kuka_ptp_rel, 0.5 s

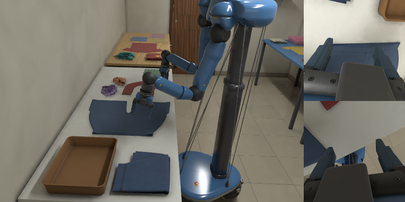R joints 25 -9 119 0 -110 -3, 341 -340 138, 0 0 -100, -38 -93 0, 85. L joints 20 13 108 2 -109 63, 509 367 219, 21 5 -98, 97 -14 20, 85. Torso joints 787. Base. Camera 448 1634 950, 0 -89 -45, -100 -1 2

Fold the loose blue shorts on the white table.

R: PTP_REL {A1 -7.22, A2 -3.44, A3 0.42, A4 -0.37, A5 2.94, A6 24.50}
R: GRIP(73.0)
L: PTP_REL {A1 -3.06, A2 -3.29, A3 -1.68, A4 -0.67, A5 2.22, A6 4.44}
L: GRIP(73.0)
